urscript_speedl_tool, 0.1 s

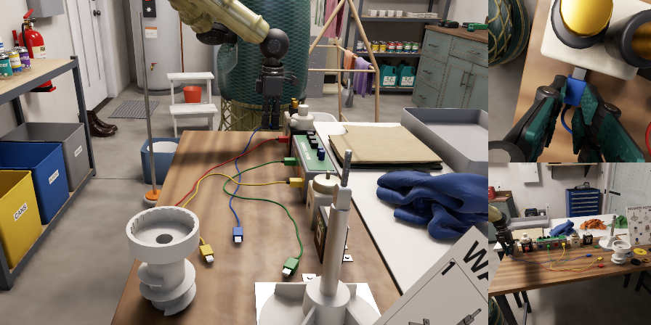R 89 387 1128, 0 100 -1, 1 -1 -100, 18. Base. Camera 1242, 1 42 91, 100 -2 0

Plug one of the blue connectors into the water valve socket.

speedl(in_tool([0.044, -0.001, -0.002, 0.00, 0.00, 0.00]), a=5)
rq_move(255)
set_base([0.000, 0.000, 0.00])
